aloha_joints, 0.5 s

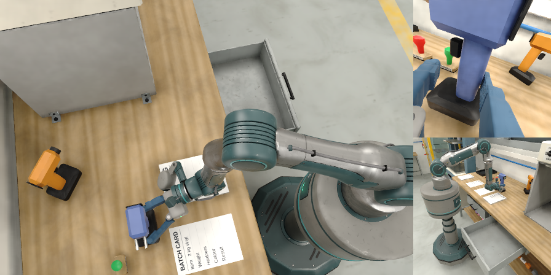R joints -26 63 112 151 72 2, 574 395 272, 56 79 -24, 82 -58 0, 77. Torso joints 236. Camera 344 411 1332, 16 -31 -94, -86 -52 2
[-0.454, 1.105, 1.960, 2.629, 1.261, 0.038, 0.86, 0.236]

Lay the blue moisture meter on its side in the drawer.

[-0.453, 1.104, 1.961, 2.629, 1.261, 0.036, 0.26, 0.236]
